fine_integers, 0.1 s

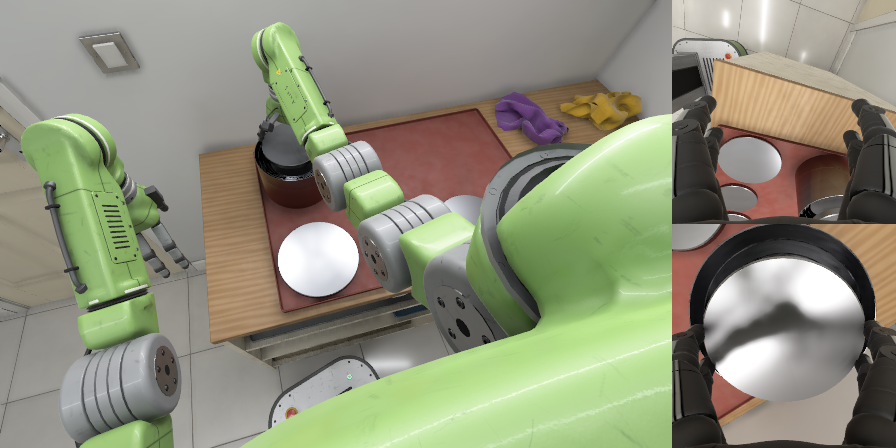R 669 -232 165, 0 0 -100, 81 59 0, 126, tips 18 -81 143, 18 81 142, -18 81 142, -18 -81 142. L 515 121 219, 0 0 -100, 100 0 0, 126, tips 18 74 147, 18 -74 147, -18 -74 147, -18 74 147. Base. Head -30 60. Camera 93 -34 778, 43 -25 -87, -50 -87 0
66892,-23156,16457,-14165,-28025,-70,12610,1839,-8071,14252,1842,8140,14229,-1842,8115,14235,-1842,-8083,14244,51503,12084,21877,-22231,-22163,18,12610,1842,7401,14657,1842,-7409,14653,-1842,-7409,14653,-1842,7409,14653,0,0,0,-5233,10484

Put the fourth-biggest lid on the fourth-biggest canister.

66899,-23091,15839,-14166,-28032,-72,12610,1772,-6934,14699,1842,6240,14887,-1842,6537,14849,-1842,-6264,14894,51501,12084,21882,-22229,-22163,20,12610,1842,7402,14656,1842,-7410,14652,-1842,-7410,14652,-1843,7410,14652,6,7,3,-5230,10482
